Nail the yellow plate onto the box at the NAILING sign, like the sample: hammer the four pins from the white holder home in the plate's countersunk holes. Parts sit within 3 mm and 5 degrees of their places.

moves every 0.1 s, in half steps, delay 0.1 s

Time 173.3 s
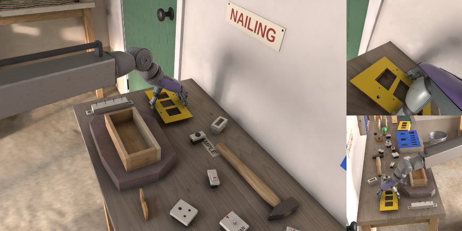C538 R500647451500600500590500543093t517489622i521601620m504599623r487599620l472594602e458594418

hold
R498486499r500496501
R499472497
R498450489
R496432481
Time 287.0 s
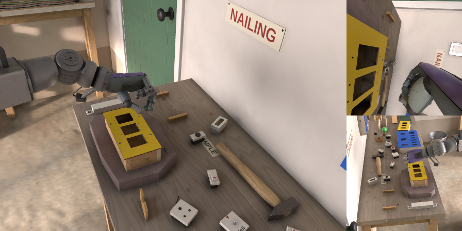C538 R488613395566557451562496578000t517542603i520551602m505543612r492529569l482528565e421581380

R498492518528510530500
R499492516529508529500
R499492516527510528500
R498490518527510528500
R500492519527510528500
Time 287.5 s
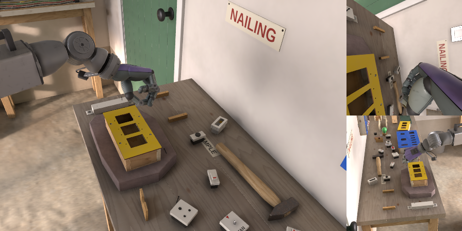C538 R487612401545581463570495572000t517542604i520552602m505543612r492529569l482528565e428572381

R499492516527510528500
R499492516527510528500
R498492518529508529500
R497494519529508529500
R491494521527510528500
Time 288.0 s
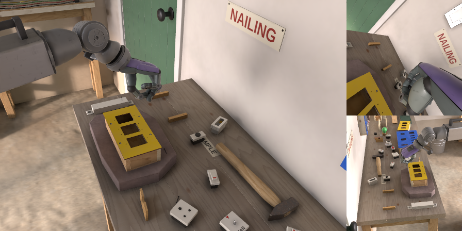C538 R486612407521596481577496564000t517542603i520551602m505543612r492529569l482528565e437565380

R477498528524510525500
R465502535522508521500
R451504537515504514500
R444506538507502507500
R439506539
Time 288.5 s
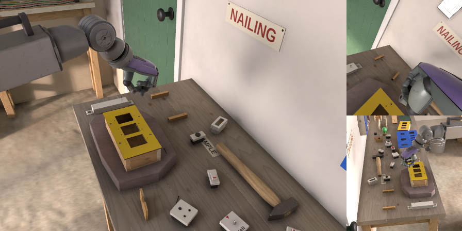C538 R479612415501600499581500558000t517542604i520552602m505543612r492529569l482528565e438564381

R439508539
R439508539
R439508539
R440506537
R440506537
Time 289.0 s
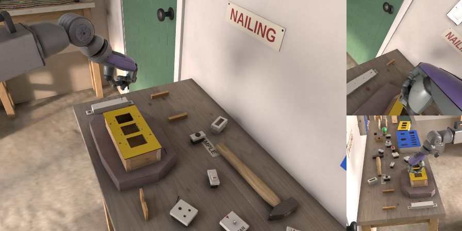C538 R464614425500600500581500558000t517541604i520552602m505543612r492529569l482528565e425566389

R440508537
R439508539
R439508539
R439508539
R443514536
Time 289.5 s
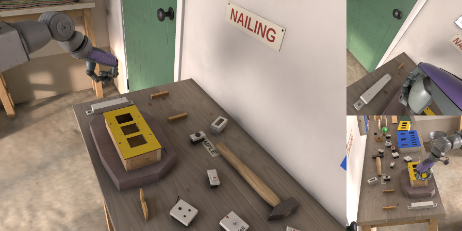C538 R449617436500600500581500558000t517541604i520552602m505543612r492529569l482528565e413568397

R449520531
R460530524
R474540514
R487546506
R497546501
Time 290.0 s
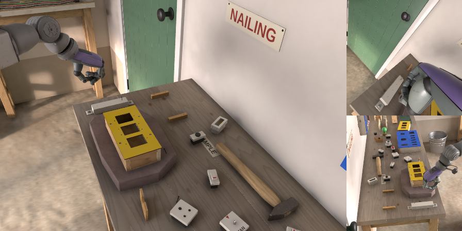C538 R438623443500600500581500558000t517542604i520552602m505543612r492529569l482528565e403573403

R499540497
R499530497
R499516497
hold
hold
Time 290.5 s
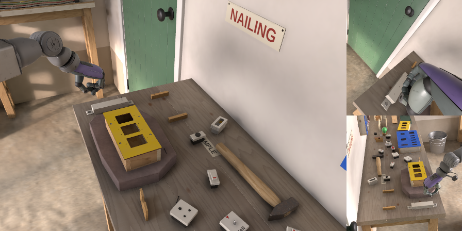C538 R437633443500600500581500558000t517541604i520552602m505543612r492529569l482528565e403581403

hold
R499498497
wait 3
R501504498493500496500
R501512498487500491500
R500522500477500487500
R500528500472500484500
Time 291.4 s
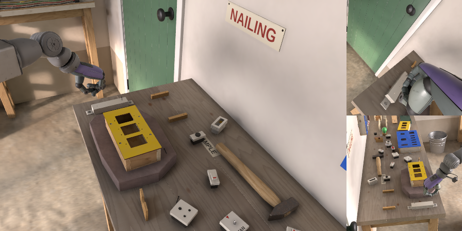C538 R438634443503600496581500558000t517541604i520552602m505543612r492529569l482528565e402582405

R501530498469498482500
R501528498470498483500
R501526498478500486500
R498524499488500492500
R499518497495500497500
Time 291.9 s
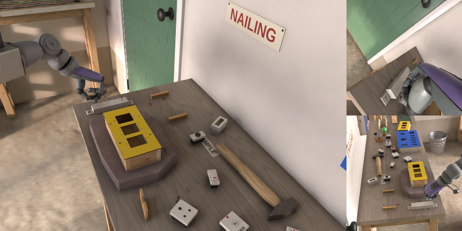C538 R438641443516595473581503558000t517541604i520552602m505543612r492529569l482528565e398589415

R499512497
hold
hold
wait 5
R501500498
R502502497
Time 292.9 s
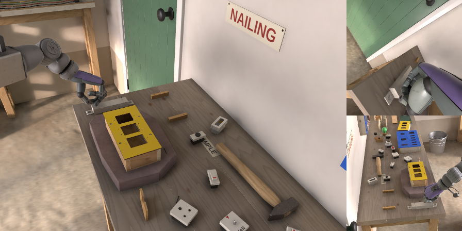C538 R438644442517594471581503558000t517541604i520552602m505543612r492529569l482528565e397592416

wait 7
R499498497
hold
hold
R499498497
hold
hold
hold
R499500497
R499504497e500506500
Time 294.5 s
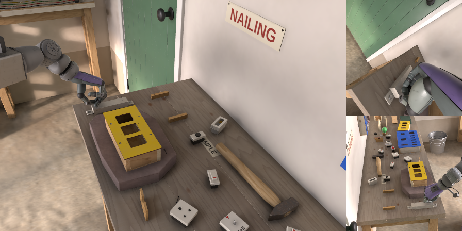C538 R439645442517594471581503558000t517541604i520552602m505543612r492529569l482528565e397592416

R499508497e500510500
hold
hold
Rm500500501
hold
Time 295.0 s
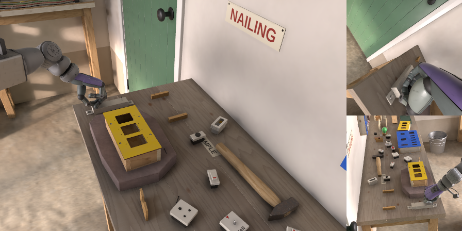C538 R438646442517594471581503558000t517541604i520552602m505542612r492529569l482528565e397593416

hold
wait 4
R500498500
R500494500m500501500
hold
R499494497
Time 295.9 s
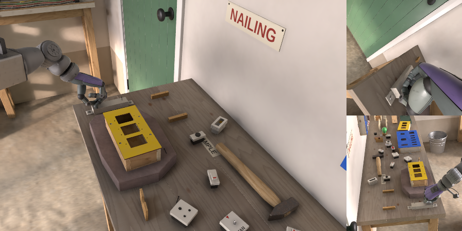C538 R439646442517594471581503558000t517541604i520552602m505543613r492529569l482528565e397593416

hold
Rm500499500
hold
hold
hold
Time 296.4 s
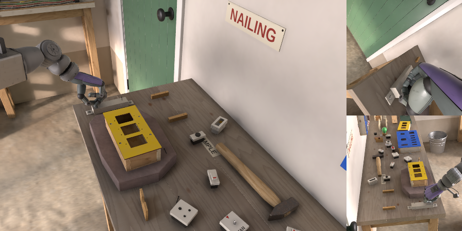C538 R438645442517594471581503558000t517541604i520552602m505542613r492529569l482528565e397593416

hold
hold
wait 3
R499502497
hold
hold
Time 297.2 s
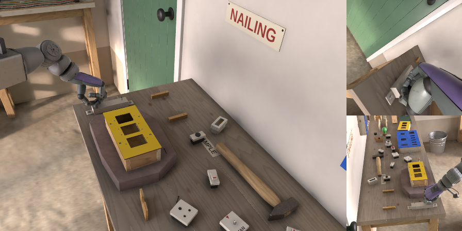C538 R438646442517594471581503558000t517541604i520552602m505542613r492529569l482528565e397593416

R501498498
hold
hold
hold
hold
hold
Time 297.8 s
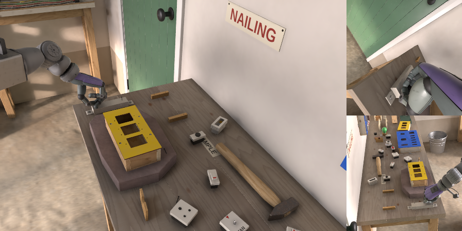C538 R439646442517594471581503558000t517541604i520552602m505542613r492529569l482528565e397593416

hold
hold
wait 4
R498498499
hold
hold
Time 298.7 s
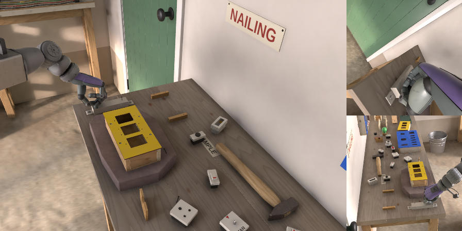C538 R439646442517594471581503558000t517541604i520552602m505542613r492529569l482528565e397593416

R499498497
R501498496
hold
R502498497
hold
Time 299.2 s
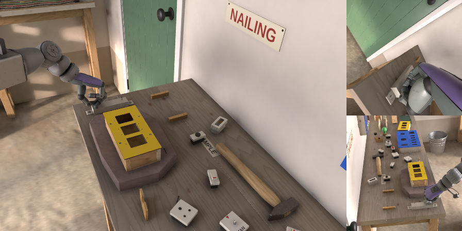C538 R438646442517594471581503558000t517543603i520551602m505542613r492529569l482528565e397593415

R503498499m500501499
R500498500
R499498502
R497498501
R497498498m500500501
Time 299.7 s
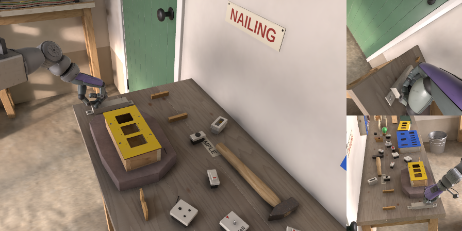C538 R439646442517594471581503558000t517542604i520552602m505542612r492529569l482528565e398593416

hold
R498498496
R499498494
R501498496
R502498497
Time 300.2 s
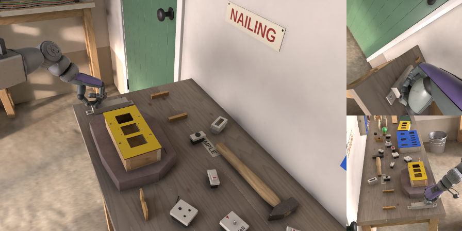C538 R438646442517594471581503558000t517542604i520552602m505542613r492529569l482528565e397593416

R504498498
hold
R500498500
hold
hold
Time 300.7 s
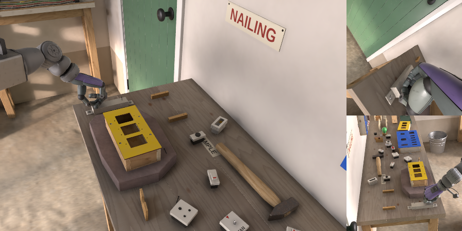C538 R439646442517594471581503558000t517542604i520552602m505542613r492529569l482528565e398593416

hold
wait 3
Rm500501500
hold
hold
hold
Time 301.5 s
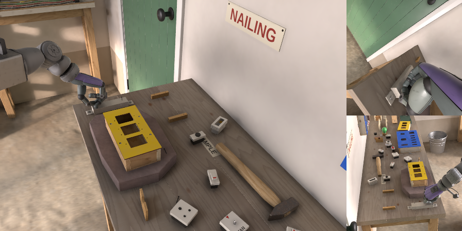C538 R439646442517594471581503558000t517542604i520552602m505542612r492529569l482528565e398593416

Ri500500499m500499498r499500503l501501503
Rt501497500i499506502m501494478r499500506l500504506
Rt501493501i499509503
Rt500493501i499508502r500501503
Rr500501502
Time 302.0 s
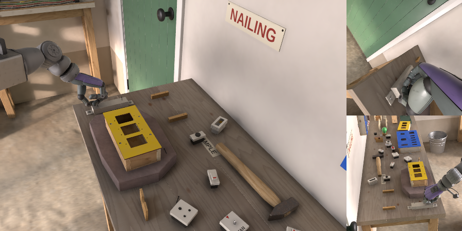C538 R439646442517594471581503558000t518540603i519557603m506537597r492529574l481531569e397593416

Rr500501502
Rm500500498r499501502
hold
hold
Rm500500498
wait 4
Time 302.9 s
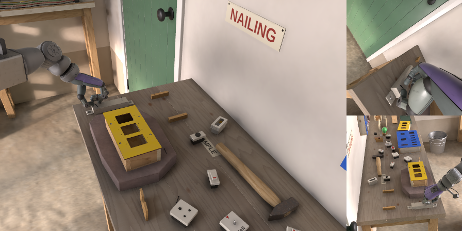C538 R439646442517594471581503558000t517535604i519561604m506537587r491531578l481532571e398593416

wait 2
R499486497t500501499
R499470497t501503498i500499499m500499498r500500499l501500499
R501454498498500499500t500501500i499500500m500500499r501500500l501500500
R504448501495500497500t500501500i500499500r500500499
R514458507486500488500t500503499i500497499m500499497r500499497l501500498
R523474513475500479500t501504498i501496498m500498496r500499496l502499496
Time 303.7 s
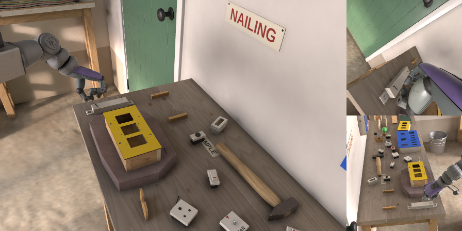C538 R439639442518594470581503558000t518536604i519561604m506536586r492531578l482532570e397587416

R528488516470500476500t500499501i500501501m500500501r500500501l500500501
R528494516469500475500l500501502
R530496513469500475500
R529496514469500475500
R529496514469500475500t500499500
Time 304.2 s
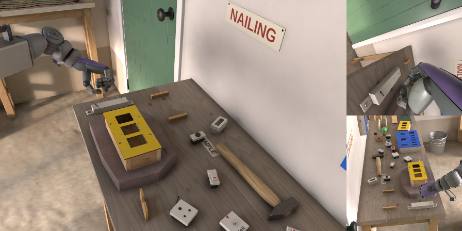C538 R446635445534579449582502557000t518536604i519561604m506536586r492531578l482532570e397590430

R529498514470500473500
R530498513470500473500
R530498513469500475500
R530498513469500475500
R529498514470500476500
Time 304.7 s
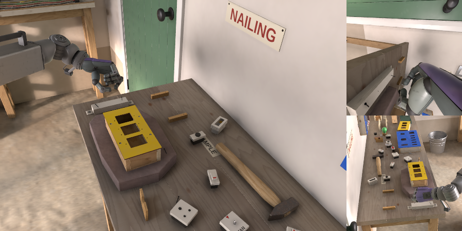C538 R454634448549554431582499557000t518535604i519561604m506536587r491531578l482532570e398600442

R525498509475500479500
R519498508482500483500
R511498502489500491500
hold
hold
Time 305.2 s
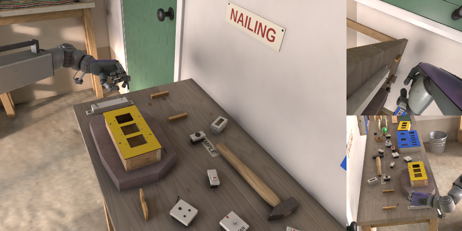C538 R460633451555531423582497557000t518535604i519561604m506536587r491531578l482532570e400609450

hold
R499498497
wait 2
R499506497
R499516497
R499528497
R499536497
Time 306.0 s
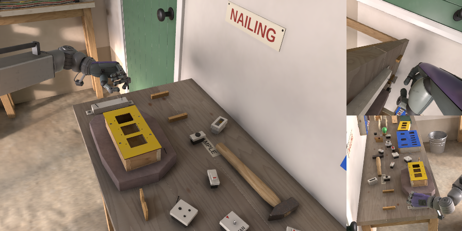C538 R460635451555531423582497557000t518535604i519561604m506536587r491531578l482532570e400611450

R499534497
R501526498
R500516500
R498512499
hold
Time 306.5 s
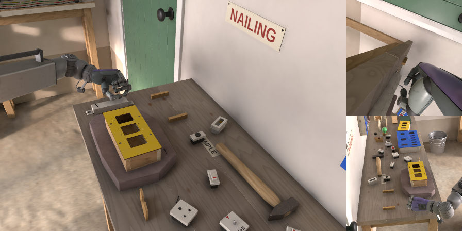C538 R460642451555531423582497557000t518535604i519561604m506536587r491531578l482532570e401617450

R499500497
hold
hold
hold
R501498496
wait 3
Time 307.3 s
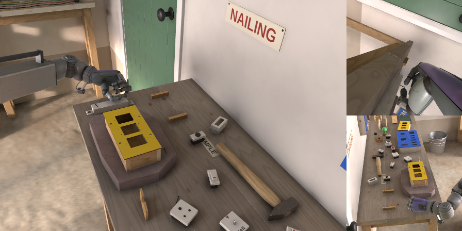C538 R460643450555531423582497557000t518535604i519561604m506536587r491531578l482532570e401618450

hold
R498496499
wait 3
R499500497
R499506497e499508502
R499508497e500512500
hold
hold
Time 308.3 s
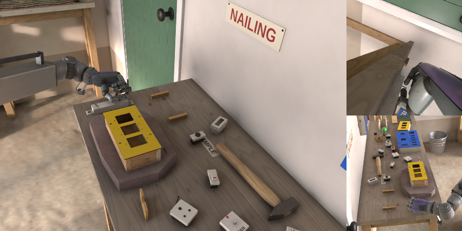C538 R460644451555531423582497557000t518535604i519561604m506536587r491531578l482532570e400619450

hold
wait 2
Rt500504500i500497499
Rt500505500i500496499
hold
Ri501496499
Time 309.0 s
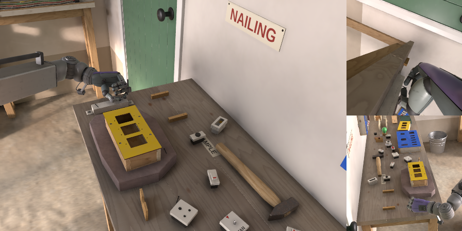C538 R460644451555531423582497557000t518538604i519559604m506536587r491531578l482532570e400619450

Ri501496499
Rt500501500
Rt500502500i500497499
Rt500499498i500499499r500500499
Rt500501497i500497498m500499497r500499496l501499498
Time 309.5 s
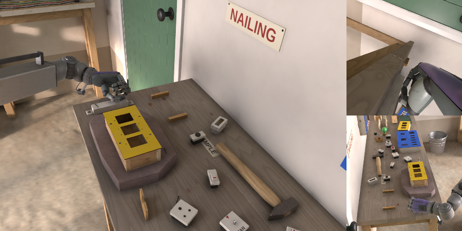C538 R460644451555531423582497557000t518541605i520554603m506536587r491531578l482532570e400619450

Rt500500498i500498499m500498496l501499496
Rt500502499i500498499m500498496r500499496l502499496
Rt501503499i501497499m500498496r500499496l502499496
Rm500498496r500499496l501500496
Rt500502500m500499496r500499496l501500496
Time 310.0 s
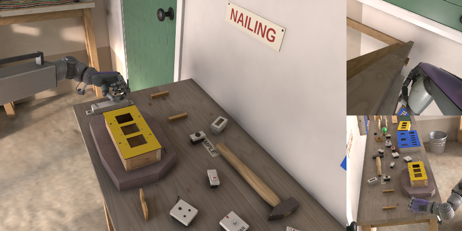C538 R460644451555531423582497557000t518541602i520552602m506534582r492530574l483531565e400619450

Ri500498499m500499496r500499496
Rr500499496
Rm500500497
Rt500502499m500500497r500500497
hold
